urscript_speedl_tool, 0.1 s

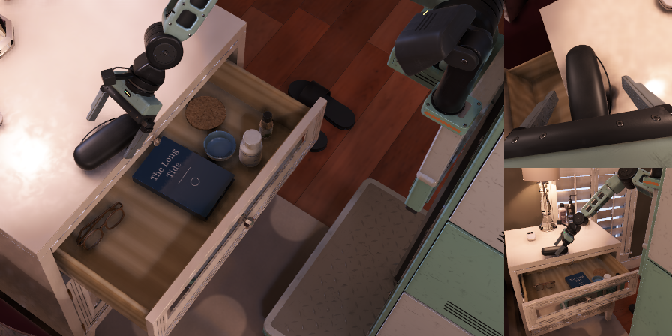R -209 1397 852, -48 75 -46, -69 0 73, 110. Camera 2216, 5 87 49, 100 -6 0

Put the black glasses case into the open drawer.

speedl(in_tool([0.000, 0.003, 0.037, 0.00, 0.00, 0.00]), a=5)
rq_move(0)
